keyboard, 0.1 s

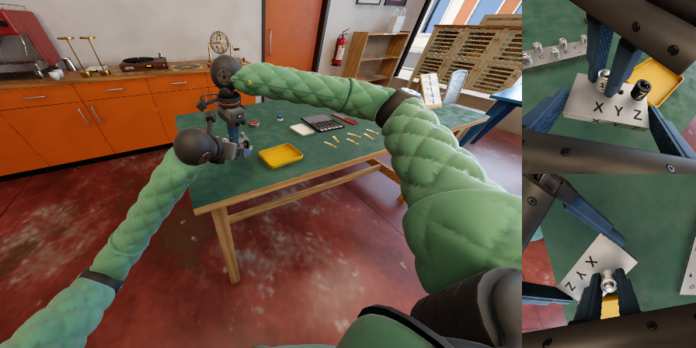R -95 319 558, 0 100 0, -54 0 84, 18. L -94 336 527, 30 53 79, 93 0 -36, 100. Camera 1298, 0 65 76, 100 0 0

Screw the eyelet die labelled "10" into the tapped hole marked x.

R> e1 x18 L> x10
